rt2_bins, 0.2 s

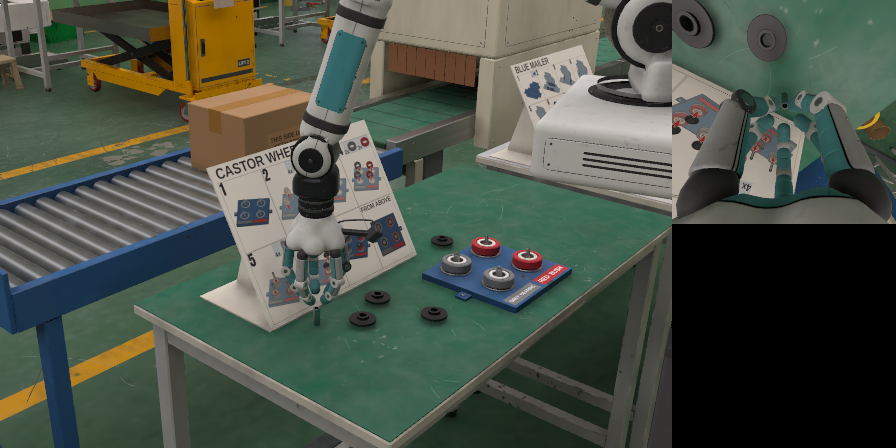R 524 133 64, -1 0 -100, 62 79 0, 26, tips 0 -21 147, 19 -6 146, 12 17 147, -13 17 147, -20 -6 147. Base. Camera -46 1240 722, 40 -83 -39, -90 -44 1

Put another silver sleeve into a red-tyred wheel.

0 129 130 123 128 128 128 213 128 128 128 128 128 128 128 128 128 128 128 128 128 128 128 128 128 128
